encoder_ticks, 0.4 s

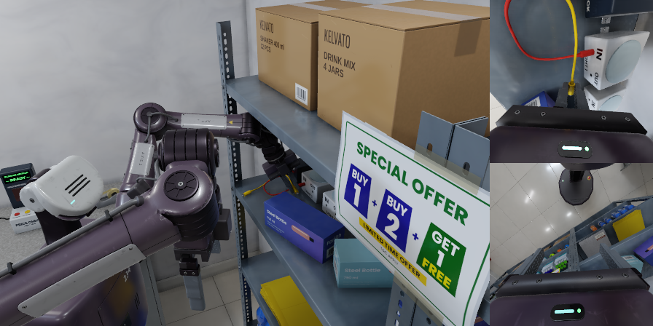R joints 170 20 -141 83 63 115 -81, 360 -100 1575, 0 0 -100, 0 100 0, 110. L joints 4 133 -18 93 -42 36 38, 485 558 1319, 43 1 -90, 86 28 42, 11. Torso joints 900. Base. Camera 505 -536 2012, -14 87 -48, 99 13 -6
3980,2280,448,2991,2762,3358,1125,110,2090,3558,1846,3110,1571,2455,2479,11,900,0,0,2048

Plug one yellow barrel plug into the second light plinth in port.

3984,2281,450,2994,2759,3358,1125,110,1958,3509,2028,3056,1534,2488,2759,1,899,0,0,2048
